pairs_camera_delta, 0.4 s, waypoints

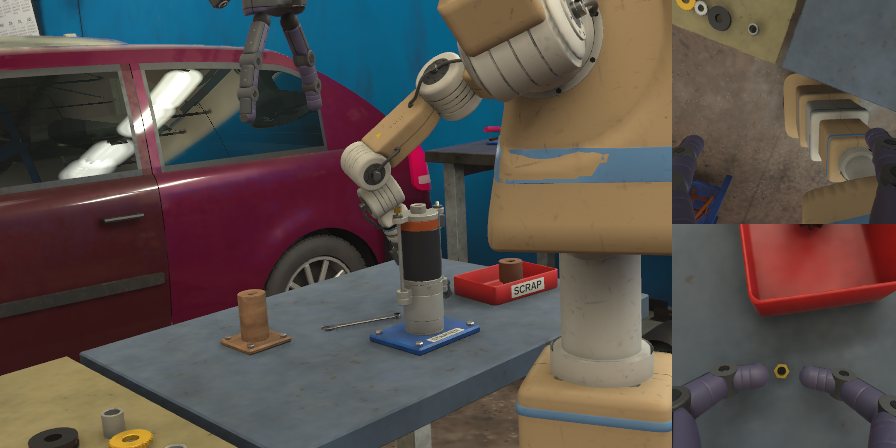R 199 136 1594, 50 80 33, 38 15 -91, 22, tips 0 -19 130, 0 19 131. L -58 -133 919, 7 98 19, 44 -21 88, 126, tips 0 75 146, 0 -74 147. Base. Camera 470, -7 -98 -19

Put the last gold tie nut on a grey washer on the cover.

R: position x=+1 y=+4 z=+1 rotation rx=-11.6 ry=-21.1 rz=+12.9 thumb thumb_x=+0 thumb_y=+0 thumb_z=+0 index index_x=+0 index_y=+0 index_z=+0 | L: position x=+1 y=+0 z=+1 | base forward=+0 left=+0 turn_left=+0.0
